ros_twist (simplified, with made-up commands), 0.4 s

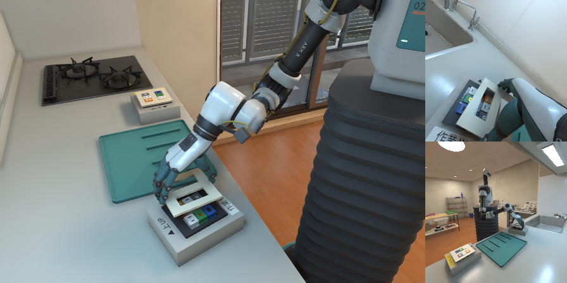R 413 -373 96, 4 1 -100, 86 -50 2, 96, tips 15 -19 120, 21 112 121, 4 111 123, -12 111 120, -28 103 103. Base. Camera 859 -47 616, -71 -41 -57, -50 87 0

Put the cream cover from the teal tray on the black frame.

twist: {linear: {x: 0.028, y: 0.057, z: -0.031}, angular: {x: 0.03, y: -0.02, z: 0.26}}
gripper: {position: 0.096}
thumb: {thumb_x: 0.000, thumb_y: 0.000, thumb_z: 0.000}
index: {index_x: -0.001, index_y: 0.003, index_z: 0.000}
middle: {middle_x: 0.000, middle_y: 0.000, middle_z: 0.000}
ring: {ring_x: -0.001, ring_y: -0.003, ring_z: 0.001}
little: {little_x: 0.000, little_y: 0.000, little_z: 0.000}
cmd_vel: {linear: {x: 0.000, y: 0.000}, angular: {z: 0.000}}
